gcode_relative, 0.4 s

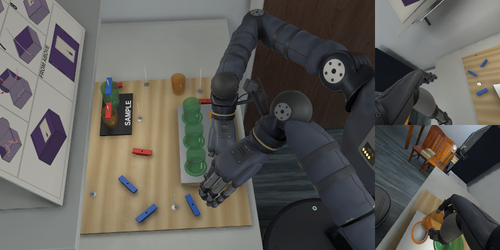R 397 -245 110, 1 0 -100, 46 89 0, 27, tips 15 17 124, 15 74 125, 6 44 66, -10 41 59, -21 40 54. L 504 -84 344, 0 0 -100, -100 0 0, 96, tips 15 12 123, 21 -106 124, 4 -106 125, -13 -107 122, -28 -104 102. Camera 771 259 1140, -26 -52 -81, -89 45 0

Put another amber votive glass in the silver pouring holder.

T1 G91 G1 X-9.3 Y-15.8 Z-6.9 A0.1 B0.3 C1.8 S12.5
T1 M100 (thumb) 0.2 0.1 0.9
T1 M100 (middle) 0.0 0.5 -1.6
T1 M100 (ring) 0.1 0.4 -1.4
T1 M100 (little) -0.7 1.6 -2.8
T2 G91 G1 X0.0 Y0.1 Z0.0
